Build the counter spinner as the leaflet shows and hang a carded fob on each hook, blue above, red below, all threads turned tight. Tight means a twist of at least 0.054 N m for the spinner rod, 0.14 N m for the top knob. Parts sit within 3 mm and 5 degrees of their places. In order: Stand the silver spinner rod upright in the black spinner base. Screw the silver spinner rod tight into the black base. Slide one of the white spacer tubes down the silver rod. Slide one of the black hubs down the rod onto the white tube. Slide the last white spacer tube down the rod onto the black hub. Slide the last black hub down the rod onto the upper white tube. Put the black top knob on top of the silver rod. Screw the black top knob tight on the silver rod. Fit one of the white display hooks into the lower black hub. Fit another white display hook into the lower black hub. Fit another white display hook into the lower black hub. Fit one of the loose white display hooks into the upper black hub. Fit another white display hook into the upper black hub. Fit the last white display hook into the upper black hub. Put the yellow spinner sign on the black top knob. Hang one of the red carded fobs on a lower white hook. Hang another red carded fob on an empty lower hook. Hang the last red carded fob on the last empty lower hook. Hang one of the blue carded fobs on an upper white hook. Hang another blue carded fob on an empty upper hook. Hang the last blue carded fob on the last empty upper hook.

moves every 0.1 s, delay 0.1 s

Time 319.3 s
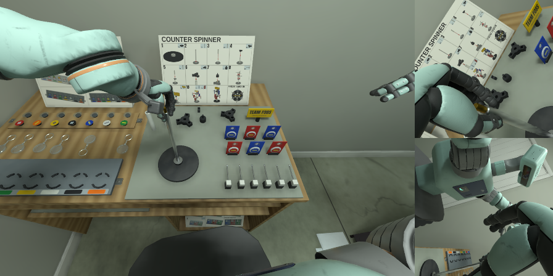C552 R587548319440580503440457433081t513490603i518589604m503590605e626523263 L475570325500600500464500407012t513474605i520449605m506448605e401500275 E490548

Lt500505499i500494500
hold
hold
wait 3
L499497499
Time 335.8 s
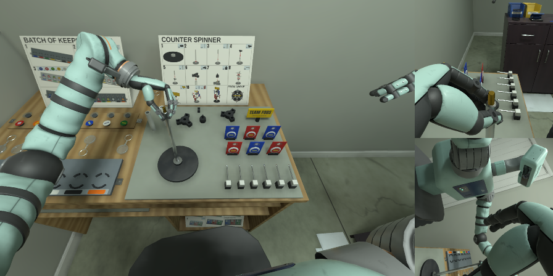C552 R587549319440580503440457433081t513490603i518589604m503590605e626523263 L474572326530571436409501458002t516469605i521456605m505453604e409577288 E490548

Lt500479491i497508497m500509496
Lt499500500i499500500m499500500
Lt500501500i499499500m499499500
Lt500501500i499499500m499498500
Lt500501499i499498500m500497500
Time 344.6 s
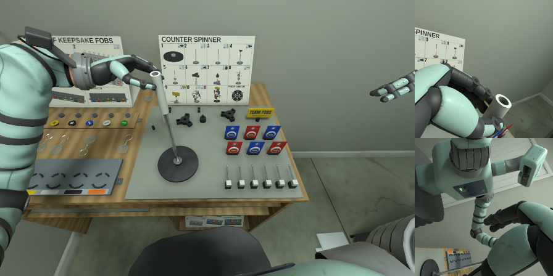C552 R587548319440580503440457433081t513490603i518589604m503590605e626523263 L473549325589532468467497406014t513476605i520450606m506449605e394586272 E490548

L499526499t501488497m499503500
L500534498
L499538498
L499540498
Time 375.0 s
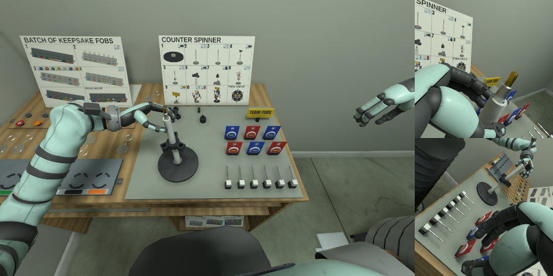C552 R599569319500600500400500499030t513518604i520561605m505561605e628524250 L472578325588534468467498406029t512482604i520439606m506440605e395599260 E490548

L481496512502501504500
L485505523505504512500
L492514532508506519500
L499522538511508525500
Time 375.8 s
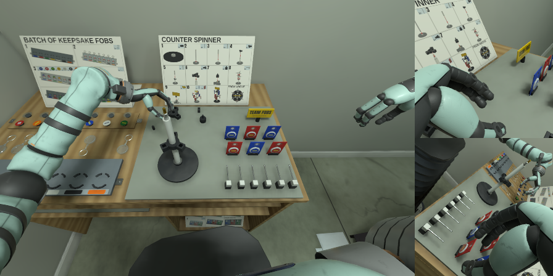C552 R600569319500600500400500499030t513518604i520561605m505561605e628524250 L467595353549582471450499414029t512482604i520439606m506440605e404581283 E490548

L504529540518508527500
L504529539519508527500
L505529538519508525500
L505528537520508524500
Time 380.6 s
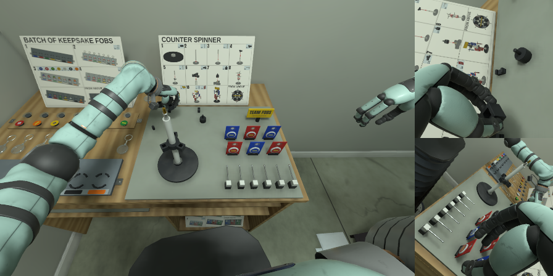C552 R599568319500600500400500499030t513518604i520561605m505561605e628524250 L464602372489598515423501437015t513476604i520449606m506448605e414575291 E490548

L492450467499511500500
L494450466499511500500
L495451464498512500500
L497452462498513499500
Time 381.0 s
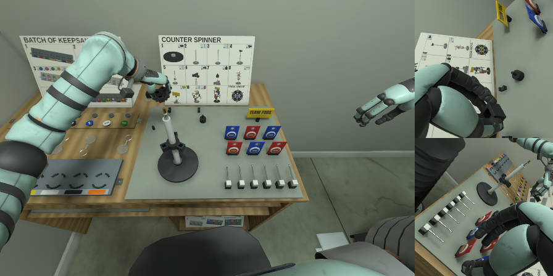C552 R599569319500600500400500499030t513518604i520561605m505561605e628524250 L462580357491598516413500451015t513476604i520449606m506448605e403567289 E490548

L501455459499515499500
L505458456499516500500
L510463454499516500500
L515470452499517500500
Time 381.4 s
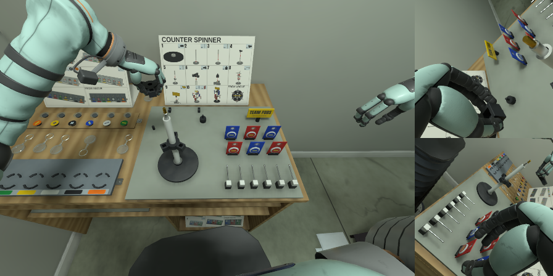C552 R599568319500600500400500499030t513518604i520561605m505561605e628524250 L464563339495598518404501471015t513476604i520449606m506448605e396558287 E490548

L519480451498518500500t501484495e497490500
L521490453498517500500e502497502
L518497463499514499500
L513500474499510499500
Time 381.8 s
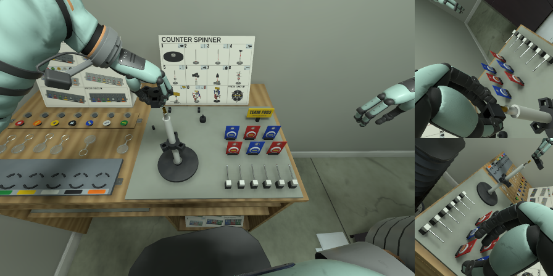C552 R599568319500600500400500499030t513518604i520561605m505561605e628524250 L473558320499598519400500495015t512476604i520449606m506448605e395555287 E490548

L506501486
hold
hold
hold
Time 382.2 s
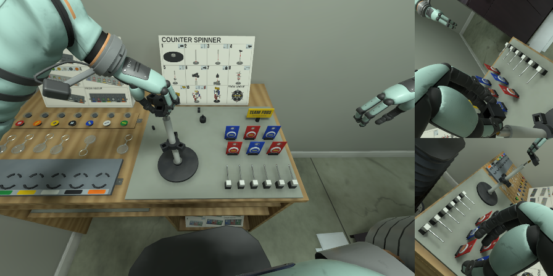C552 R599568319500600500400500499030t513518604i520561605m505561605e628524250 L474559317500598518400500499015t512476604i520449606m506448605e396555287 E490548

hold
L500500497503499499500
L500502496506498499500
L499506497
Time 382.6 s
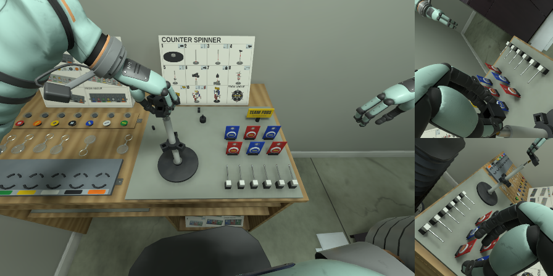C552 R599569319500600500400500499030t513518604i520561605m505561605e628524250 L475559316501598522400501498015t512476604i520449606m506448605e395557286 E490548

L499509498
hold
L499501499
hold
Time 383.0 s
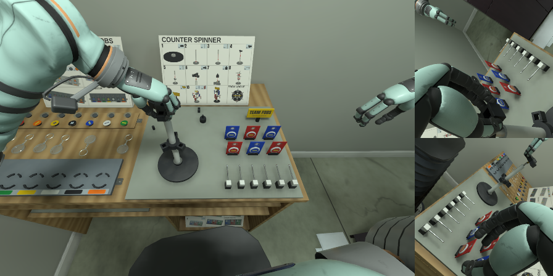C552 R599568319500600500400500499030t513518604i520561605m505561605e628524250 L475562316501597522400501497015t512476604i520449606m506448605e395559286 E490548

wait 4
L499499499
hold
hold
hold
L498502498501500499500
L498505498502500498500
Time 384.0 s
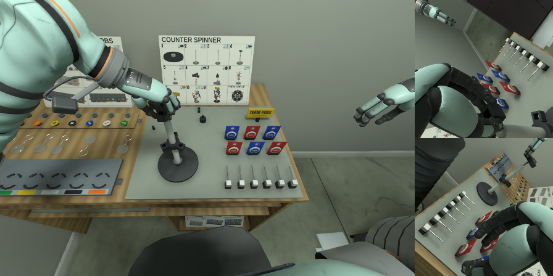C552 R599569319500600500400500499030t513518604i520561605m505561605e628524250 L475563317501597523400502497015t512476604i520449606m506448605e394560285 E490548

L499508499
L499511499
L499511498
L499510498
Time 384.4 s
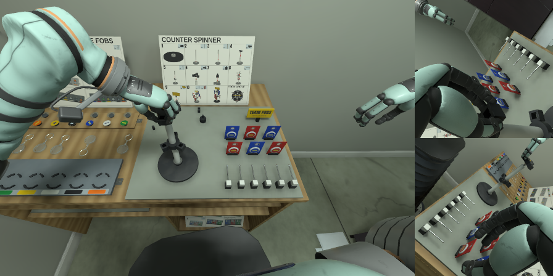C552 R599568319500600500400500499030t513518604i520561605m505561605e628524250 L474567317503597524400503497015t512476604i520449606m506448605e394565284 E490548

hold
hold
L499499499
hold
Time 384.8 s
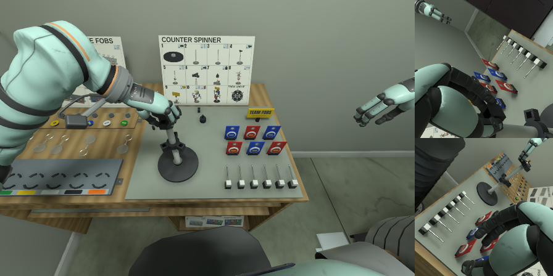C552 R599568319500600500400500499030t513518604i520561605m505561605e628524250 L474569317502597524400503497015t512476604i520449606m506448605e394566283 E490548

Lt500488497i500506498m499506497
Lt500496499i500502499m500502499
Lt500501500i500499500m500499500
Lt500501500i499498500m500499500
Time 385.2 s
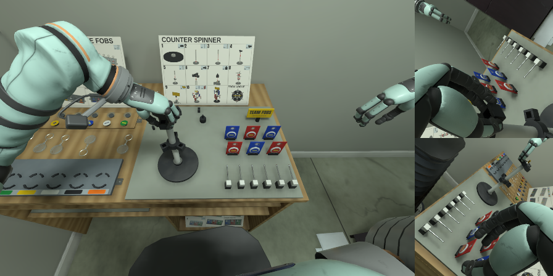C552 R599569319500600500400500499030t513518604i520561605m505561605e628524250 L474569317502597524400503497016t512477605i520448605m506447605e394566283 E490548

Lt500501500i499498500m500498500
Lt500502500i500498500m500498500
Lt501505500i500493500m500493500
Lt501506500i500493500
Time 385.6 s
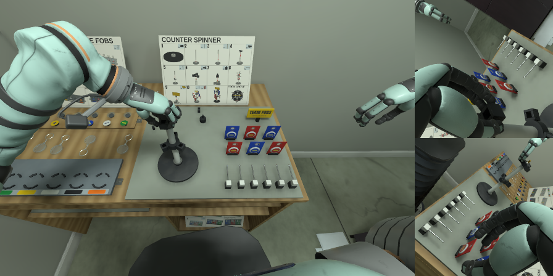C552 R599569319500600500400500499030t513518604i520561605m505561605e628524250 L474569317502597524400503497021t512479605i520446606m506445606e394566283 E490548

Lt501503500
hold
hold
hold
hold
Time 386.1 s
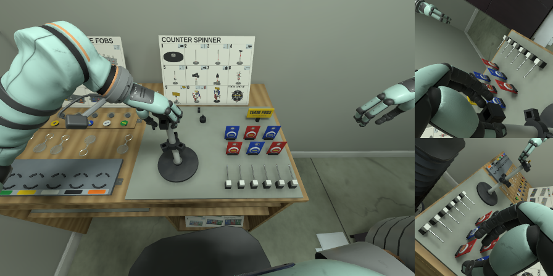C552 R599569319500600500400500499030t513518604i520561605m505561605e628524250 L474569317502597524400503497031t512483605i520439606m506439606e394566283 E490548

hold
L499497498
L499487495e501493503
L496477493500499500500e498485503
L480478495498496500500e486483493
L461484497496492499500e474487480
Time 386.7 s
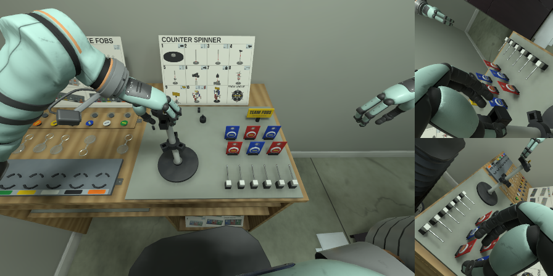C552 R599569319500600500400500499030t513518604i520561605m505561605e628524250 L473563315502597524400503496031t513483605i520439606m506439606e391561282 E490548

L447492499494489499500e468493470
L439499501493488499500e468497464
L437504502493487500500e470499461
L438508502493487500500e474500460
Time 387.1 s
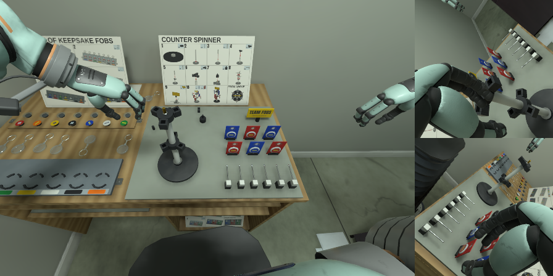C552 R599568319500600500400500499030t513518604i520561605m505561605e628524250 L449561315501599515402504479031t513482605i520439606m506439606e377559267 E490548

L440511502494487500500e479502462
L440515502494487500500
L442518502494488500500
L447518501495489500500
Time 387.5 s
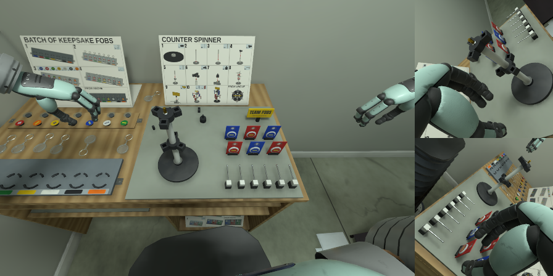C552 R600568319500600500400500499030t513518604i520561605m505561605e628524250 L423567316500600506408502460031t513482605i520439606m506439606e369560251 E490548

L458516501496491500500
L471511500497494500500
L485505500498497501500
L495501499
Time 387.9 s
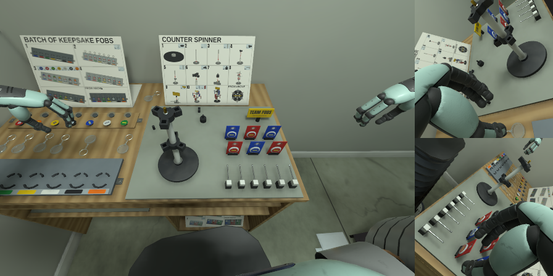C552 R600568319500600500400500499030t513518604i520561605m505561605e628524250 L408573317501600500413501450031t513482605i520439606m506439606e368560245 E490548

hold
hold
L500499499
hold
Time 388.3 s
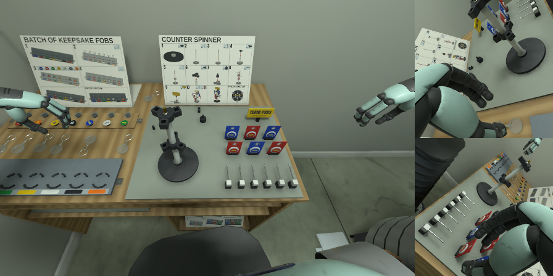C552 R600568319500600500400500499030t513518604i520561605m505561605e628524250 L407573317500600500414500450031t513482605i520439606m506439606e367560245 E490548

L500499499
L501499499e502506503
Le502506503
hold
L500499499
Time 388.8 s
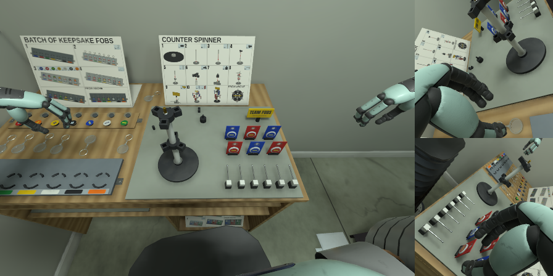C552 R600568319500600500400500499030t513518604i520561605m505561605e628524250 L407574317500600500414500450031t513482605i520439606m506439606e368562245 E490548

hold
hold
R500501503502496498500
R499505511506490495500
R499509520511483492500
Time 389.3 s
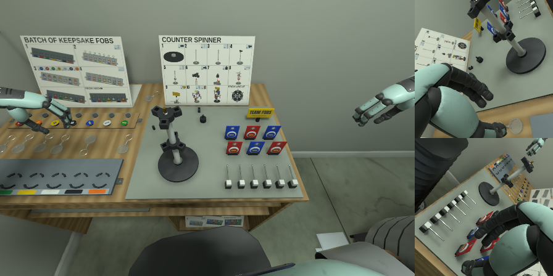C552 R600570322503600504400504492030t513518604i520561605m505561605e628524253 L407574317500600500414500450031t513482605i520439606m506439606e368562246 E490548

R498513528515475490500
R495516536517468487500
R491518544520460484500
R485520550522451483500
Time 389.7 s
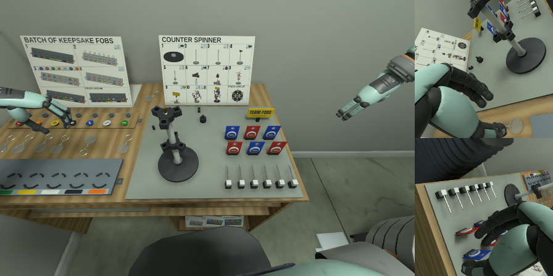C552 R598577339512594533418528451030t513518604i520561605m505561605e625523268 L407574317500600500414500450031t513482605i520439606m506439606e368562246 E490548

R477520555522443481500
R467521558522437480500e474502553
R456521559520431479500e467501553
R445521556518426478500
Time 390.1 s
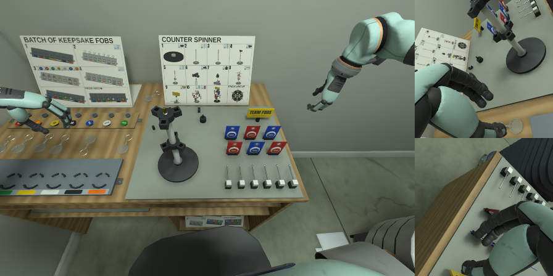C552 R584587365489577562498562422030t513518604i520561605m505561605e614524291 L407574317500600500414500450031t513482605i520439606m506439606e368562245 E490548

R434522549516422477500
R426524540514421475500
R421524531512422474500e450515541
R418525521510423473500e448518534
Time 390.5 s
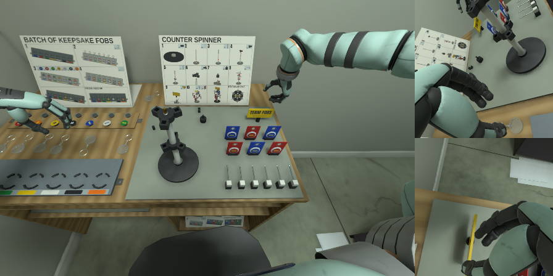C552 R551598383452579537583555490030t513518604i520561605m505561605e593529311 L407574317500600500414500450031t513482605i520439606m506439606e368562245 E490548

R419525511508427473500e448520528
R422523503508432474500e449520522
R429523496508437475500e454518515
R437520492508444477500e456516511
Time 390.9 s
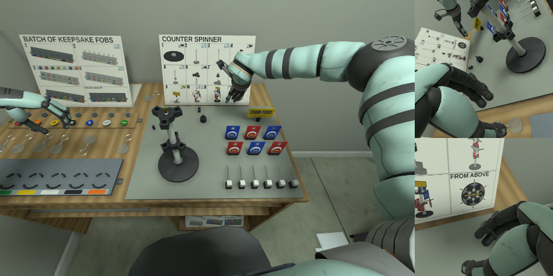C552 R518610385469595500560519578030t513518604i520561605m505561605e572536320 L407574317500600500414500450031t513482605i520439606m506439606e368562245 E490548

R446517490507453480500e462515507
R456512490507462483500e469513504
R467509491506471487500e476511502
R478505493504481492500e483508501
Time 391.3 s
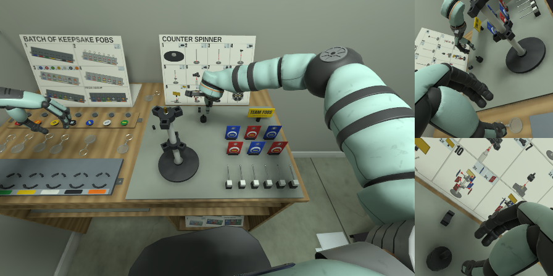C552 R499617381497600499508502600030t513518604i520561605m505561605e558541323 L408574317500600500414500450031t513482605i520439606m506439606e369561245 E490548

R490502495502490496500e492505500
hold
hold
R501499499
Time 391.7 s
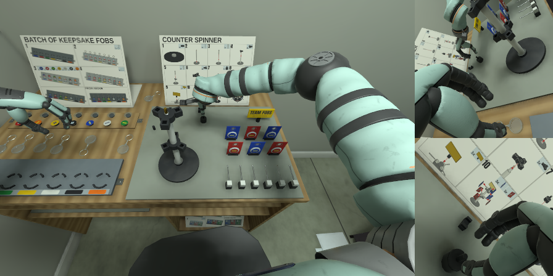C552 R496618380501600500499500600030t513518604i520561605m505561605e556542323 L408574317500600500414500450031t513482605i520439606m506439606e368562245 E490548

hold
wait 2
R503498499
hold
hold
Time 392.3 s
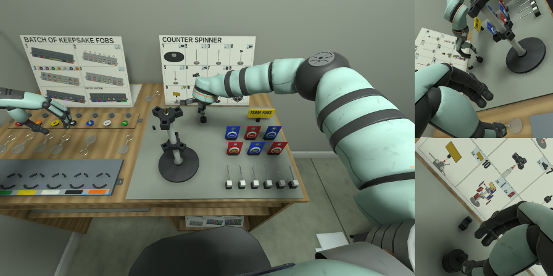C552 R497618380500600500499500600030t513518604i520561605m505561605e557542323 L408574317500600500414500450031t513482605i520439606m506439606e368562245 E490548

hold
R501507499t500496500i500504500m500504500
R501515499t500494500i500506500m500506500
R502518499
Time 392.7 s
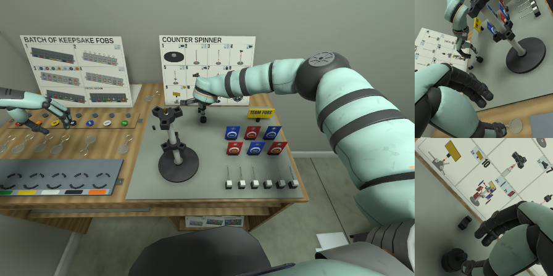C552 R497620380500600500499500600033t513517604i520563605m505562605e556545323 L407574317500600500414500450031t513482605i520439606m506439606e368562245 E490548

R502518499
R501517499
R501515498
R502509498
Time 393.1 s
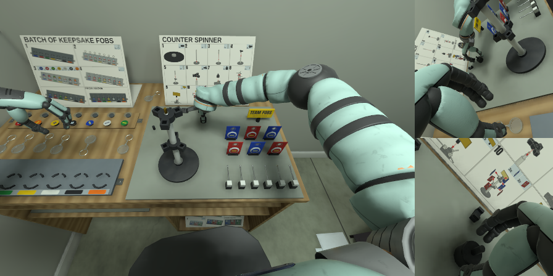C552 R497629380500600500499500600041t513512604i520567605m505567605e554550322 L408574317500600500414500450031t513482605i520439606m506439606e368562245 E490548

hold
hold
hold
Rt500506500i500495500m500495500
hold
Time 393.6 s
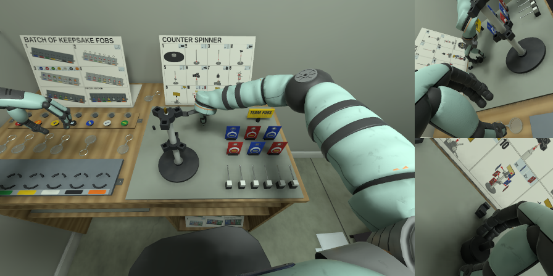C552 R497630380500600500499500600041t513512604i520567605m505566605e554551322 L408574317500600500414500450031t513482605i520439606m506439606e368562245 E490548

Ri500495500m500495500
Rt500504500i500495500m500495500
Rt500504500i500495500m500495500
Rt500504500i500495500m500495500
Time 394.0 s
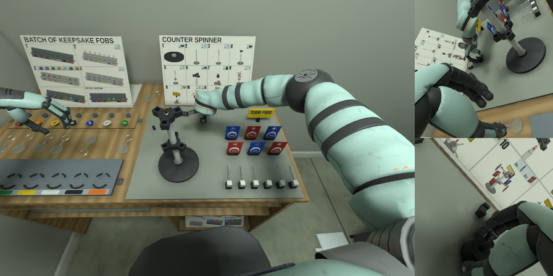C552 R497630380500600500499500600029t513519605i520560605m505560606e554551322 L408574317500600500414500450031t513482605i520439606m506439606e368562245 E490548

Rt500504500i500495500m500495500
Rt500499500i500499500m500497500
Rt500506499i500497499m500498499
Rt501512497i500495498m500496498
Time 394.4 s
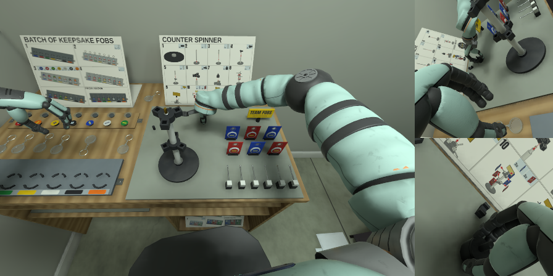C552 R497630380500600500499500600024t513519605i520557606m505556606e554551322 L408574317500600500414500450031t513482605i520439606m506439606e368562245 E490548

Rt502517495i499493498m500494497
hold
R501493499t501515496i499492498m500493497
R501484499i499491498
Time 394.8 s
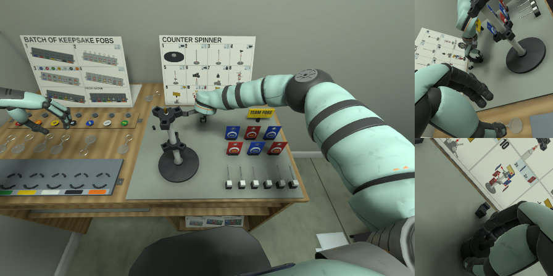C552 R497630380500600500499500600021t513522604i520557605m505556605e554550322 L408574317500600500414500450031t513482605i520439606m506439606e368562245 E490548

R500472496499498500500
R497462489499494500500
R494453482500491501500
R492447477500488500500
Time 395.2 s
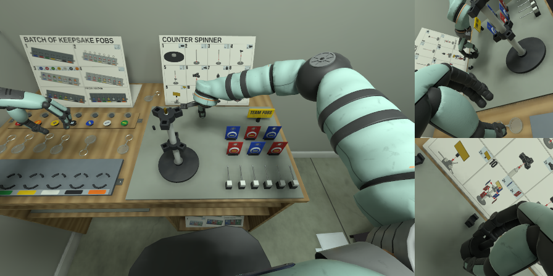C552 R495614376500600500491500600021t513522604i520556605m505556605e559539322 L408574317500600500414500450031t513482605i520439606m506439606e368562245 E490548

R491444474500486500500
R490443472499486500500
R490444471499485500500
R490445470499484500500
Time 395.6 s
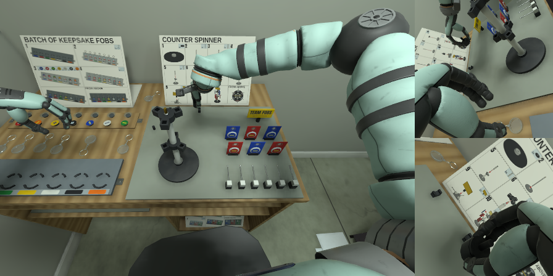C552 R490591364500600500470500595021t513522604i520556605m505556605e565522319 L407574317500600500414500450031t513482605i520439606m506439606e368562245 E490548

R489446467499483500500
R488448465499482499500
R487451462499480499500
R485454459499478500500
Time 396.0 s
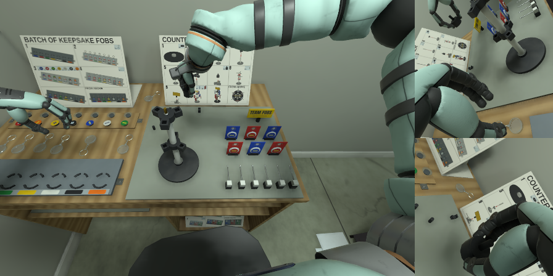C552 R485568349501600500445500584021t513522604i520556605m505556605e569510314 L407574317500600500414500450031t513482605i520439606m506439606e368562245 E490548

R483464455499475500500
R482478451499473500500
R484490455499476500500
R488498465499481500500
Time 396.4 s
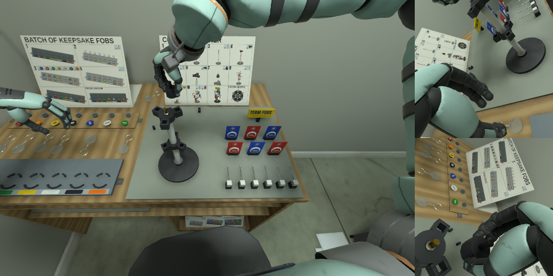C552 R477558330501600500419501558021t513522604i520556605m505556605e569506312 L407574317500600500414500450031t513482605i520439606m506439606e368562245 E490548

R493501478499488501500
hold
R501499497
hold
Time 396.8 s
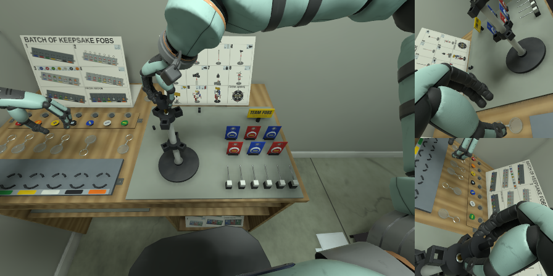C552 R475559325500600500413500549021t513522604i520556605m505556605e569507312 L408574317500600500414500450031t513482605i520439606m506439606e368562245 E490548

hold
R502501500499500502500
R502503500498499503500
R502505500t503515496m500494498
R502506500
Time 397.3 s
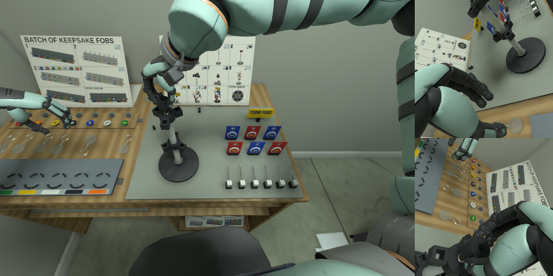C552 R475560325498600498413499549021t513522604i520556605m505556605e570509313 L407574317500600500414500450031t513482605i520439606m506439606e368562245 E490548

R502507499
R501507498
R501504498
hold
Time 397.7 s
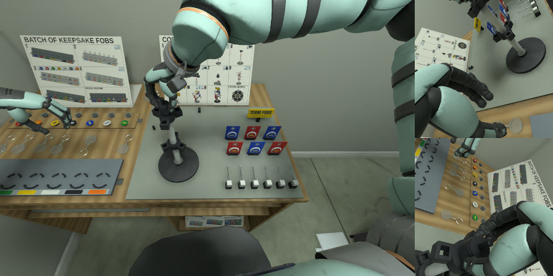C552 R475564325498600498413499549022t513522604i520556605m505556605e570510313 L407574317500600500414500450031t513482605i520439606m506439606e368562245 E490548

hold
R501499499500513500500
R501499499500528500500
R501499498500540500500
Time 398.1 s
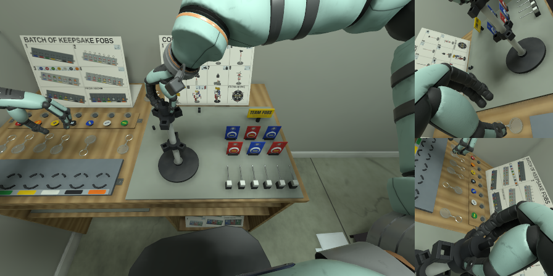C552 R475564325497600498420499560021t513522604i520556605m505556605e568507312 L407574317500600500414500450031t513482605i520439606m506439606e368562245 E490548

R500499498500548500500
R500499499500551500500
R501499499501552500500
R501499499501553499500e451488487
